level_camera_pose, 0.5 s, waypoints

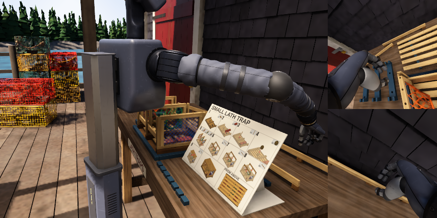R 644 434 1013, -7 98 17, 93 1 36, 24, tips 15 27 125, 24 66 126, 7 67 126, -10 41 66, -21 40 59. L 52 237 1527, 1 100 -1, -81 0 -59, 18, tips 15 -30 124, 24 -63 126, 6 -63 125, -10 -40 66, -22 -39 60. Base. Camera 545, 0 27 96, 100 -2 0
R661609503493598517593501536024t500500500i500500500m500500500r500500500l500500500 L513559632501600499419500441018t500500500i500500500m500500500r500500500l500500500 B500500500

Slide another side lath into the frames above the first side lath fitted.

R669618497489598516594505534024 L512559632500600499419499441019
